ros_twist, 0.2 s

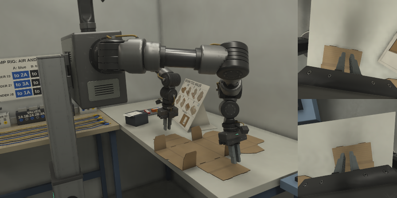R 511 -336 55, 1 -18 -98, -99 -12 1, 14. L 477 186 56, -1 17 -98, 100 2 -1, 14. Base. Camera -185 -1114 540, 39 90 -21, 91 -41 -7

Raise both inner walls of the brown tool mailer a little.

right_twist: {linear: {x: -0.019, y: -0.125, z: -0.094}, angular: {x: -0.09, y: 0.01, z: 0.06}}
right_gripper: {position: 0.014}
left_twist: {linear: {x: -0.040, y: 0.117, z: -0.093}, angular: {x: 0.13, y: 0.02, z: -0.04}}
left_gripper: {position: 0.014}
cmd_vel: {linear: {x: 0.000, y: 0.000}, angular: {z: 0.00}}
